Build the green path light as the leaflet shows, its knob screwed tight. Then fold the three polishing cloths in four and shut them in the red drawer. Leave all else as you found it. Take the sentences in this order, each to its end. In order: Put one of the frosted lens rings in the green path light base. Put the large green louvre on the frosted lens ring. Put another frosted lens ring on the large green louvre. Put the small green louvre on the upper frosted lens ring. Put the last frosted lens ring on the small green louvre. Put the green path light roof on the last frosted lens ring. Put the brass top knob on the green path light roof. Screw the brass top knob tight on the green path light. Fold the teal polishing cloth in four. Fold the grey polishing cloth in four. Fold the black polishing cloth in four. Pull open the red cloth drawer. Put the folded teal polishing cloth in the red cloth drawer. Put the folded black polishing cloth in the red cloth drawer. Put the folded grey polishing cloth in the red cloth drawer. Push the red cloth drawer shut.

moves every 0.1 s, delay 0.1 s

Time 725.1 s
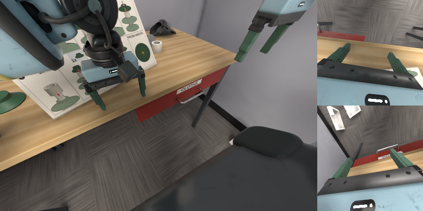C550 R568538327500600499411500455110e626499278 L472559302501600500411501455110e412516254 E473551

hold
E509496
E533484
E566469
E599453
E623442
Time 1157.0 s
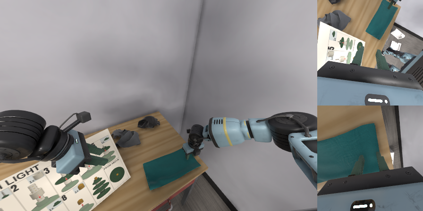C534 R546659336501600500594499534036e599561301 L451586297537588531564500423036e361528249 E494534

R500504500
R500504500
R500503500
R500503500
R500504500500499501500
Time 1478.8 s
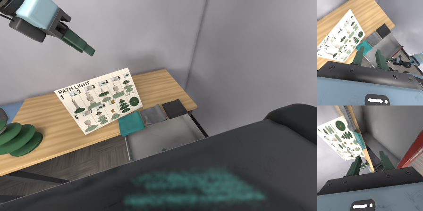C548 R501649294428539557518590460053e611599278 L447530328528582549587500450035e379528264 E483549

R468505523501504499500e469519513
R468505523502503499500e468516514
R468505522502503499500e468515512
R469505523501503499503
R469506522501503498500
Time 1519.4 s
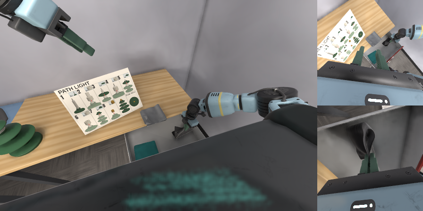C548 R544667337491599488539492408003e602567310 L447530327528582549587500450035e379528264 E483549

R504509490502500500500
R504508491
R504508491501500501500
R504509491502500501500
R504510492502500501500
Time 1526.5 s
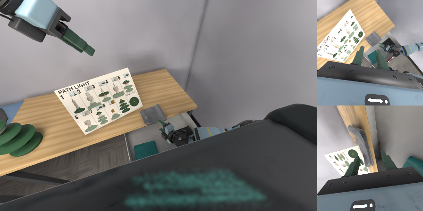C548 R497655341447540575516591462060e595597296 L447530327528582549587500450035e379528264 E483549

R490502514
R491500514
R491501514e490498509
R491501514
R492500513500500500482
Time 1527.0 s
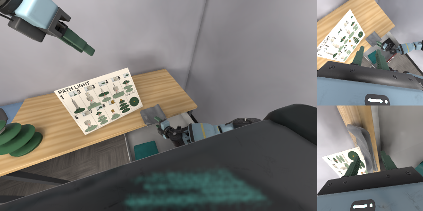C548 R492656349447540575516591463060e589597299 L447530327528582549587500450035e379528264 E483549

R495498507
R499497500499500500473
R501496497
R502497498
R501499499
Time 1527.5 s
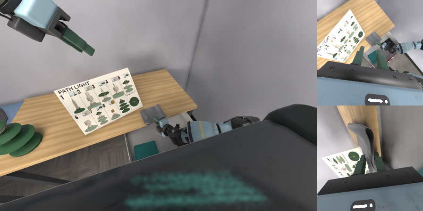C548 R491654350447540574516591462027e589597300 L447530327528582549587500450035e379528264 E483549

hold
hold
R500500500500500500473
hold
hold
hold
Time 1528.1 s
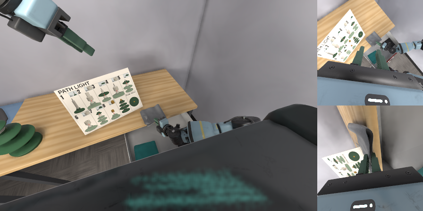C548 R491654350447540574516591462003e589597300 L447530327528582549587500450035e379528264 E483549

hold
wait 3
R501497498496500498500
R501495497492500496500
R502494497490500495500
R502495497489500495500
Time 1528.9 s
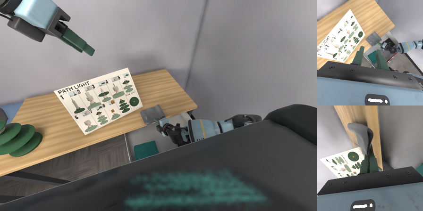C548 R491653349448548571519587455003e590593303 L447530327528582549587500450035e379528264 E483549

R501495497489500495500
R501494496489500495500
R502494496489500495500
R502494496489500496500
R501493498489500496500
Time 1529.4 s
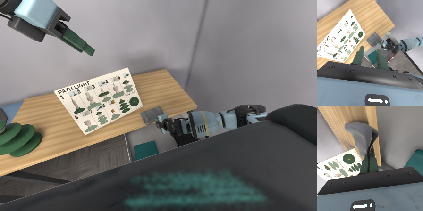C548 R492650347453566559526574439003e590584309 L447530327528582549587500450035e379528264 E483549

R501492498489500495500
R501492498489500495500e494480513
R500492498489501496500e494480512
R500491498489501496500
R501491498489500495500
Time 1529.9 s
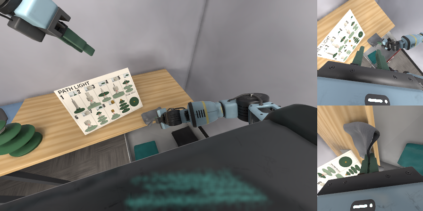C548 R493645346459580545531558425003e588574315 L447530327528582549587500450035e379528264 E483549

R501491498489500495500
R501491498489500495500
R502491496489500495500
R502491495489500496500
R502490495489500496500
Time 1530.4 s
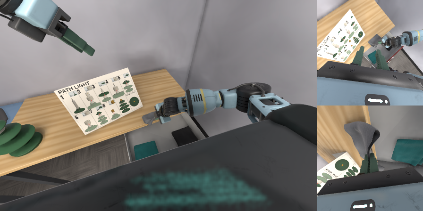C548 R494640344467590528536539415003e585567319 L447530327528582549587500450035e379528264 E483549

R502489495489500495500
R501489494489500495500
R502489494489500495500
R504491492490500496500
R506492489492500497500
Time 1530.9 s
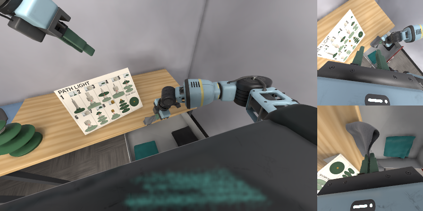C548 R495635341475597509539518410003e582562321 L447530327528582549587500450035e379528264 E483549

R508493487493500497500
R507492488493500497500
R507492488492500497500
R507494489492500497500
R506502494494500497500
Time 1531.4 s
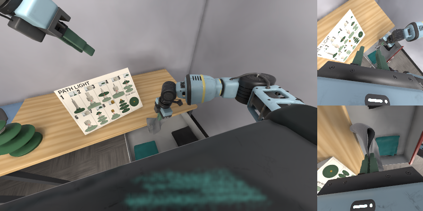C548 R499630334481598495539503408003e584560321 L447530327528582549587500450035e379528264 E483549

R505511500496500498500
R504515502496500498500
R504515503497501499500e496503500
R504514502497500499500e497503500
R504514502497500499500
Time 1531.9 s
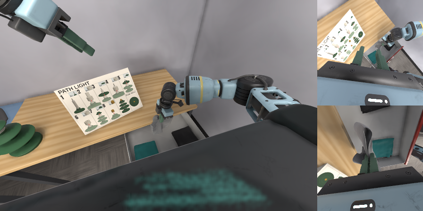C548 R501637335484598488539495408003e582562321 L447530327528582549587500450035e379528264 E483549

R503515504497500498500
R501512507
R501512507499500499500
R502513507
R502513507499500500500
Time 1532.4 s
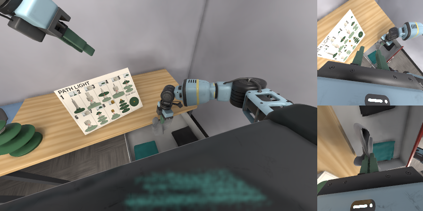C548 R502644337486598484539490408003e579566321 L447530327528582549587500450035e379528264 E483549

R501512507498500500500
R501512507498500499500
R501512507
R501513507499500499500
R502512506
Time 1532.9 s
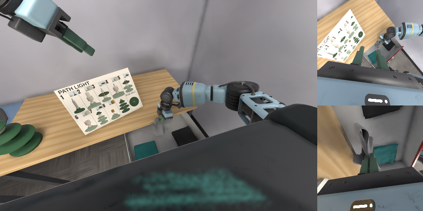C548 R503651341487597481539488409003e575570321 L447530327528582549587500450035e379528264 E483549

R501507504499500500500
hold
R500500500
hold
hold
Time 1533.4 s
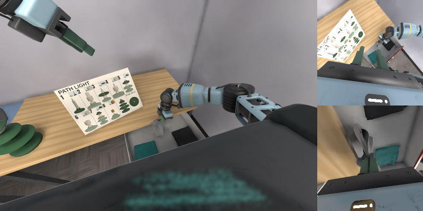C548 R503653343487597480539487409003e574571321 L447530327528582549587500450035e379528264 E483549

hold
hold
hold
hold
hold
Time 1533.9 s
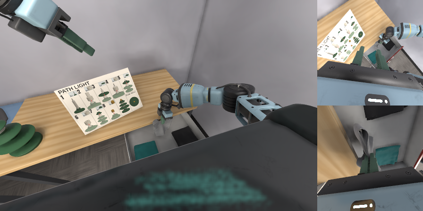C548 R503653343487597480539487409003e574571321 L447530327528582549587500450035e379528264 E483549

hold
hold
hold
hold
hold
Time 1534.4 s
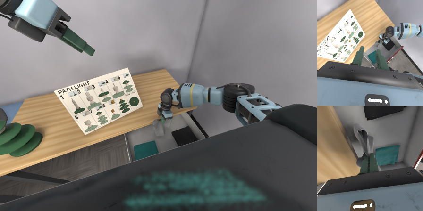C548 R503653343487597480539487409003e574571321 L447530327528582549587500450035e379528264 E483549

R500501499
R500503498501501500500
R500504498502501501500
R500504498502500501500
R500504498502500501500
